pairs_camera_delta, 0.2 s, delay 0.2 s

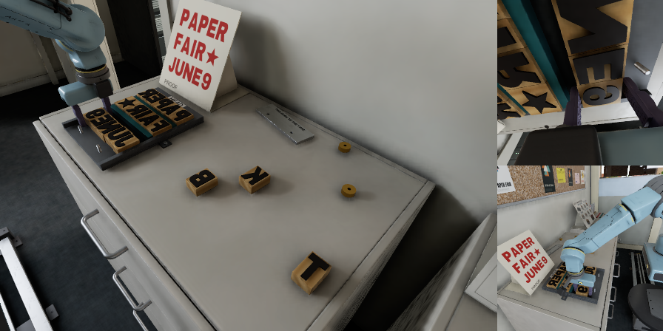R -353 -133 748, -2 74 67, -71 46 -53, 55. Base. Camera 434, 2 -74 -67

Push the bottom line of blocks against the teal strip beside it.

position x=+2 y=-15 z=-12 | base forward=+0 left=+0 turn_left=+0.0
